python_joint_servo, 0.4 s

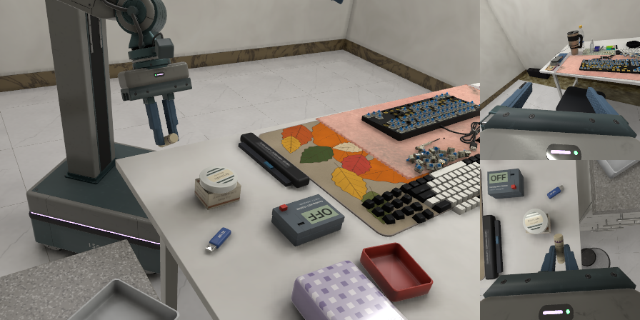R joints -15 56 92 38 -59 -128, 444 -644 852, 31 -25 -92, -68 -73 -3, 16. L joints 8 8 96 32 -34 139, 696 246 974, 93 -23 -29, -32 -90 -29, 110. Torso joints 866. Camera 706 -1292 1241, -16 84 -52, 97 24 8
right.servo_j([-0.261, 0.986, 1.600, 0.667, -1.027, -2.235])
right.gripper.move(0.016)
left.servo_j([0.141, 0.143, 1.678, 0.552, -0.588, 2.421])
left.gripper.move(0.110)
torso.move(0.866)

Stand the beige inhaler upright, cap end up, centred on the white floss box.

right.servo_j([-0.325, 0.923, 1.685, 0.179, -0.858, -1.956])
right.gripper.move(0.012)
left.servo_j([0.142, 0.142, 1.678, 0.551, -0.589, 2.421])
